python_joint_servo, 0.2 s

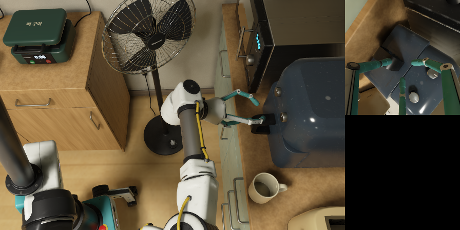R joints 134 17 -99 98 -130 83 -91, 788 30 984, 89 -10 -44, 44 -1 90, 53, tips 0 -37 199, 27 16 199, -27 15 199. Torso joints 138. Camera 438 -330 1775, 9 49 -87, 96 -29 -6
arm.servo_j([2.338, 0.292, -1.726, 1.708, -2.266, 1.457, -1.589])
arm.gripper.move(0.053)
arm.move_thumb(0.000, -0.037, 0.199)
arm.move_index(0.027, 0.016, 0.199)
arm.move_middle(-0.027, 0.015, 0.199)
torso.move(0.138)

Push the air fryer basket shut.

arm.servo_j([2.386, 0.153, -1.773, 1.683, -2.392, 1.600, -1.492])
arm.gripper.move(0.039)
arm.move_thumb(0.000, -0.031, 0.199)
arm.move_index(0.023, 0.013, 0.198)
arm.move_middle(-0.023, 0.013, 0.198)
